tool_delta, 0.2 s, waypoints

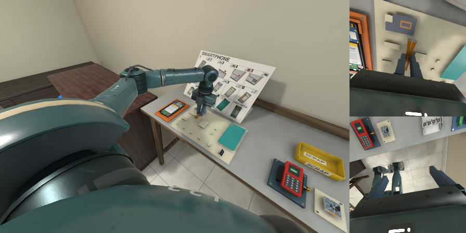R 454 201 -87, 0 100 0, 74 0 -67, 110. L 137 412 472, -3 100 -4, 75 0 -66, 13. Base. Camera 460, 0 68 73, 100 0 0

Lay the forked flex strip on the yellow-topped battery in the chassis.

R500500500 L477400503501497499498 B500501499
